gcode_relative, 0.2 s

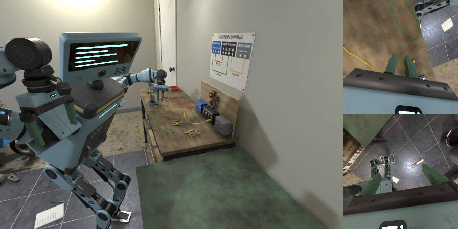R 240 -359 332, 0 0 -100, 0 -100 0, 110. L 290 546 94, -4 -34 -94, -99 12 0, 22. Base. Camera 647 -702 575, -18 88 -43, 98 20 -1

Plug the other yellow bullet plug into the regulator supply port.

T2 G91 G1 X-22.5 Y13.3 Z-5.5 A-0.1 B-0.1 C-7.5 S22.1
